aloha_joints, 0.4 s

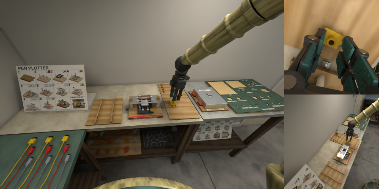R joints 149 16 9 112 -29 -42 103, 685 -255 80, 0 0 -100, -99 -14 0, 30. Torso joints 530. Base. Head -3 39. Camera 136 -5 550, 78 -4 -63, -5 -100 0
[2.600, 0.286, 0.154, 1.956, -0.503, -0.731, 1.802, 0.27, 0.530, 0.000, 0.000, 0.000, -0.050, 0.679]

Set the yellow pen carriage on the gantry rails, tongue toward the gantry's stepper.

[2.573, 0.275, 0.147, 1.961, -0.504, -0.695, 1.805, 0.27, 0.530, 0.000, 0.000, 0.000, -0.049, 0.680]
